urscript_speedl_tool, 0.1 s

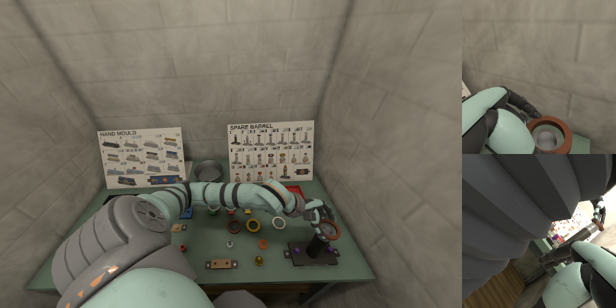R 214 626 -121, -2 93 36, -19 -36 91, 81, tips 13 -10 103, 18 89 104, 3 90 105. L 249 452 217, 51 71 -49, -70 1 -71, 34, tips 13 -7 104, 13 -70 105, 6 -37 52. Base. Head 45 36. Camera 639, -3 63 78, 100 5 0

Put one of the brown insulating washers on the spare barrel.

speedl(in_tool([0.000, 0.000, 0.000, 0.00, 0.00, 0.00]), a=5) # right
rq_move(0) # right
set_thumb([0.000, 0.000, 0.000]) # right
set_index([0.000, 0.000, 0.000]) # right
set_middle([0.000, 0.000, 0.000]) # right
speedl(in_tool([-0.077, 0.001, 0.073, 0.00, 0.00, 0.00]), a=5) # left
rq_move(195) # left
set_thumb([0.000, 0.000, 0.000]) # left
set_index([0.000, 0.000, 0.000]) # left
set_middle([0.000, 0.000, 0.000]) # left
set_base([0.000, 0.000, 0.00])
set_head([0.00, 0.00])
